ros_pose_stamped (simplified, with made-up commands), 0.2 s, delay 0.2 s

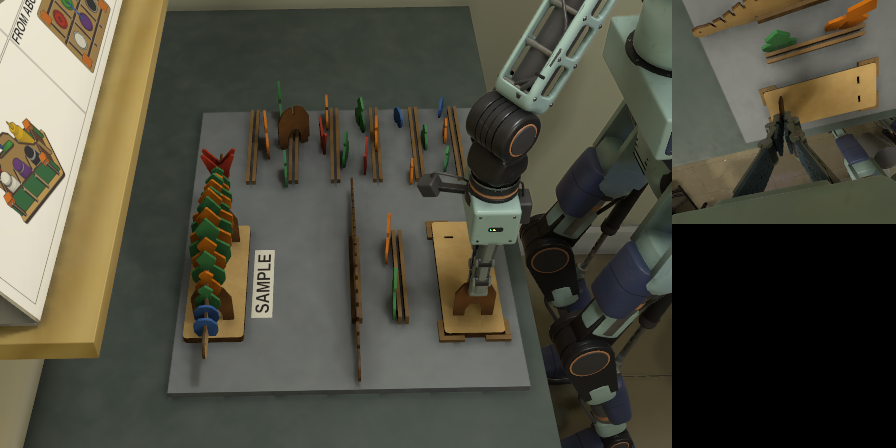R 395 321 99, 1 1 -100, -8 -100 -1, 3. Base. Camera 672 1150 1097, -6 -69 -72, -99 10 -1
pose: {position: {x: 0.3953, y: 0.3207, z: 0.0985}, orientation: {x: -0.999, y: 0.042, z: -0.003, w: 0.005}}
gripper: {position: 0.0034}
base: {forward: 0.0000, left: 0.0000, turn_left: 0.000}

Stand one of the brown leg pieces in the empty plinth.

pose: {position: {x: 0.3954, y: 0.3204, z: 0.0920}, orientation: {x: -0.999, y: 0.042, z: -0.002, w: 0.004}}
gripper: {position: 0.0000}
